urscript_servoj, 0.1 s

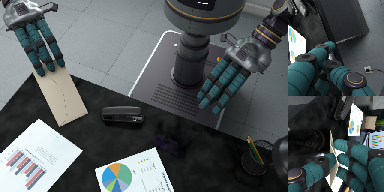R joints 94 86 70 99 -49 44 -81, 621 -364 134, 46 71 -53, 29 44 85, 0, tips 0 -12 233, 37 8 234, 0 15 236, -37 8 234. L joints 41 61 1 141 -30 -54 -51, 476 194 71, 59 -32 -75, -66 35 -67, 0, tips 0 -27 228, 37 -14 248, 0 -50 253, -37 -15 249. Torso joints 224. Camera 1064 191 900, -50 -22 -84, -41 91 0
servoj([1.6330, 1.5091, 1.2265, 1.7263, -0.8551, 0.7629, -1.4222]) # right
rq_move(255) # right
set_thumb([0.000, -0.012, 0.233]) # right
set_index([0.037, 0.008, 0.234]) # right
set_middle([0.000, 0.015, 0.236]) # right
set_ring([-0.037, 0.008, 0.234]) # right
servoj([0.7179, 1.0662, 0.0222, 2.4662, -0.5196, -0.9355, -0.8949]) # left
rq_move(255) # left
set_thumb([0.000, -0.027, 0.228]) # left
set_index([0.037, -0.014, 0.248]) # left
set_middle([0.000, -0.050, 0.253]) # left
set_ring([-0.037, -0.015, 0.249]) # left
set_torso([0.224])

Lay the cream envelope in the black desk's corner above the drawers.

servoj([1.6188, 1.5339, 1.2128, 1.6441, -0.8544, 0.8034, -1.4806]) # right
set_thumb([0.000, -0.006, 0.230]) # right
set_index([0.037, 0.008, 0.233]) # right
set_middle([0.000, 0.008, 0.234]) # right
servoj([0.7185, 1.0670, 0.0222, 2.4658, -0.5204, -0.9362, -0.8950]) # left
set_thumb([0.000, -0.056, 0.203]) # left
set_middle([0.000, -0.027, 0.251]) # left
set_ring([-0.037, -0.014, 0.248]) # left
